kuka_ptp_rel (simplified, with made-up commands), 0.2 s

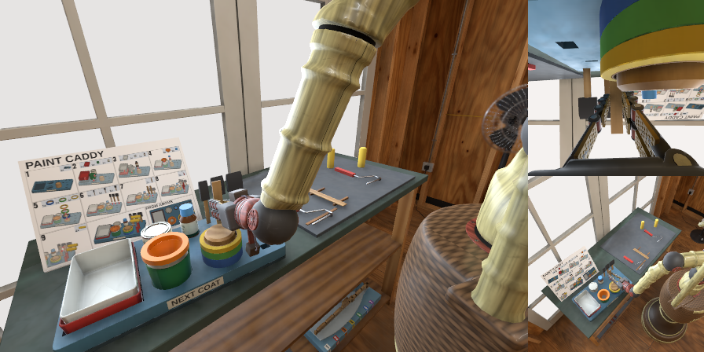R joints -71 6 70 84 -117 60 161, 425 486 967, 91 26 -33, -27 96 0, 24. Torso joints 266. Base. Camera -153 516 1278, 89 -24 -38, -27 -96 -4

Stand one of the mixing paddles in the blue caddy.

PTP_REL {A1 0.06, A2 0.35, A3 0.17, A4 -0.31, A5 -0.16, A6 0.07, A7 0.22}
GRIP(0.0)
